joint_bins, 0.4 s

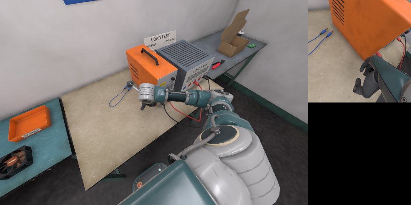R joints 34 53 -50 125 37 -100 121, 446 -183 127, 4 35 -94, 47 -84 -29, 12, tips 17 27 106, 18 65 108, 6 44 74, -10 40 66, -21 39 60. Torso joints 768. Base. Head -32 55. Camera 114 -43 679, 49 -31 -82, -53 -85 0

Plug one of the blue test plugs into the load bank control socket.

127 112 133 113 109 142 86 32 128 128 128 128 130 128 128 128 128 128 128 128 128 128 128 129 128 128 128 128 128
